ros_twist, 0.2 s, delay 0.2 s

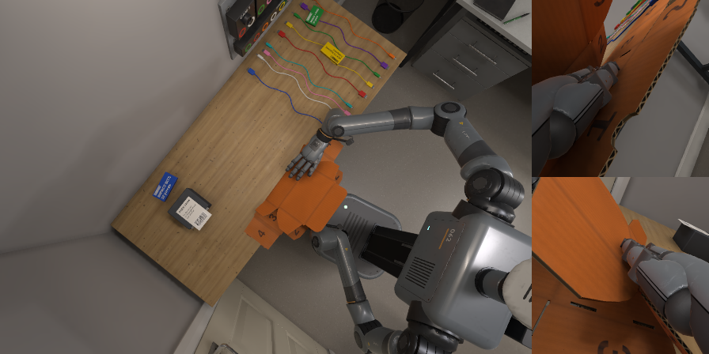R 487 -149 825, -14 33 -93, 38 89 25, 27, tips 56 104 74, 33 140 99, 6 153 101, -22 144 97. L 442 -22 775, 34 -19 -92, -60 71 -37, 27, tips 56 -104 74, 33 -143 96, 6 -153 101, -22 -144 97. Base. Camera 583 71 2068, 3 -7 -100, -89 -46 0

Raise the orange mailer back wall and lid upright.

right_twist: {linear: {x: 0.118, y: -0.024, z: 0.054}, angular: {x: 0.00, y: -0.34, z: -0.17}}
right_gripper: {position: 0.024}
right_thumb: {thumb_x: 0.005, thumb_y: 0.002, thumb_z: 0.000}
right_index: {index_x: -0.001, index_y: 0.024, index_z: -0.017}
right_middle: {middle_x: 0.000, middle_y: 0.000, middle_z: 0.000}
right_ring: {ring_x: 0.000, ring_y: 0.000, ring_z: 0.000}
left_twist: {linear: {x: 0.000, y: 0.000, z: 0.000}, angular: {x: 0.00, y: 0.00, z: 0.00}}
left_gripper: {position: 0.012}
left_thumb: {thumb_x: 0.000, thumb_y: 0.000, thumb_z: 0.000}
left_index: {index_x: 0.000, index_y: 0.000, index_z: 0.000}
left_middle: {middle_x: 0.000, middle_y: 0.000, middle_z: 0.000}
left_ring: {ring_x: 0.000, ring_y: 0.000, ring_z: 0.000}
cmd_vel: {linear: {x: 0.000, y: 0.000}, angular: {z: 0.00}}
